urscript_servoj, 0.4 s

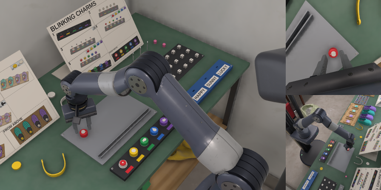R joints -4 60 58 1 63 34, 641 48 845, -1 1 -100, 50 87 0, 37. Torso joints 490. Base. Camera -52 570 1874, 43 -55 -71, -79 -62 0
servoj([-0.0765, 1.0476, 1.0095, 0.0138, 1.0925, 0.5947])
rq_move(168)
set_torso([0.490])
set_base([0.000, 0.000, 0.0000])

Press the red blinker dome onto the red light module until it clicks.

servoj([-0.0761, 1.0806, 1.0128, 0.0140, 1.0553, 0.5927])
set_base([0.000, 0.000, 0.0001])
